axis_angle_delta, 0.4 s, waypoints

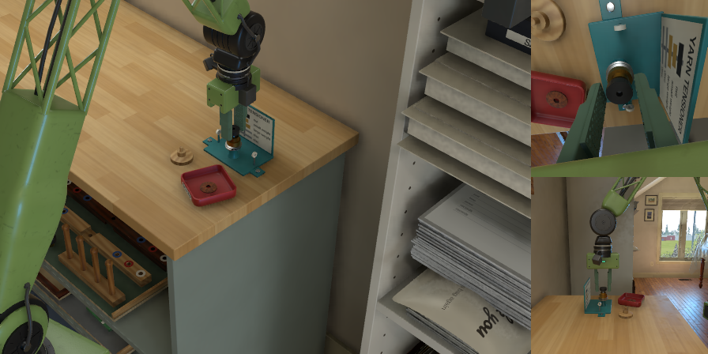R 684 -54 61, 0 0 -100, 99 -12 0, 33. Camera -538 -833 1130, 67 39 -63, 52 -86 3

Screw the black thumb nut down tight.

position: 0.0 0.0 0.0; rotation: 0.00 0.00 1.00 38.1
